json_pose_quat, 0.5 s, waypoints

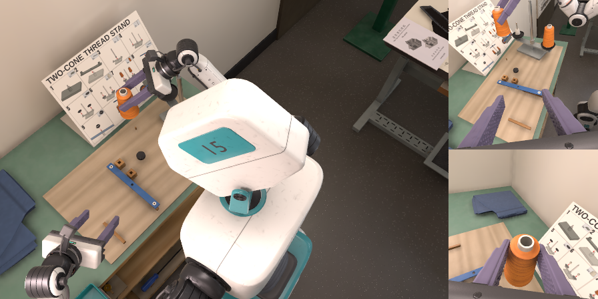R 577 -144 293, 54 61 -57, 75 -66 0, 50. L 376 183 306, 28 -70 -65, -93 -36 -1, 70. Base. Camera -78 318 1334, 25 -41 -88, -84 -54 1
{"right": {"position": [0.577, -0.144, 0.293], "rotation": [0.189, -0.809, -0.364, -0.422], "gripper": 0.050}, "left": {"position": [0.376, 0.183, 0.306], "rotation": [0.233, 0.750, -0.514, 0.344], "gripper": 0.070}, "base": [0.000, 0.000, 0.000]}

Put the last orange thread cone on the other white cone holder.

{"right": {"position": [0.590, -0.303, 0.297], "rotation": [0.187, -0.813, -0.358, -0.420], "gripper": 0.037}, "left": {"position": [0.376, 0.183, 0.305]}}
